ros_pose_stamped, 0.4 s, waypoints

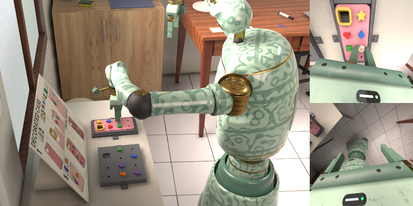R 413 -175 321, 0 0 -100, 0 -100 0, 110. L 557 153 46, 0 0 -100, 21 -98 0, 18. Base. Camera 97 1378 984, 20 -81 -55, -97 -26 3
right_pose: {position: {x: 0.4132, y: -0.1745, z: 0.3205}, orientation: {x: 1.000, y: 0.000, z: -0.001, w: 0.000}}
right_gripper: {position: 0.1100}
left_pose: {position: {x: 0.5574, y: 0.1533, z: 0.0457}, orientation: {x: -0.994, y: -0.105, z: -0.002, w: 0.000}}
left_gripper: {position: 0.0184}
base: {forward: 0.0000, left: 0.0000, turn_left: 0.000}

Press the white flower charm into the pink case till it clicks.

right_pose: {position: {x: 0.4131, y: -0.1744, z: 0.3206}, orientation: {x: 1.000, y: 0.000, z: -0.001, w: 0.000}}
left_pose: {position: {x: 0.5574, y: 0.1535, z: 0.0354}, orientation: {x: -0.997, y: -0.074, z: -0.002, w: 0.000}}
left_gripper: {position: 0.0001}
base: {forward: 0.0000, left: 0.0001, turn_left: 0.000}
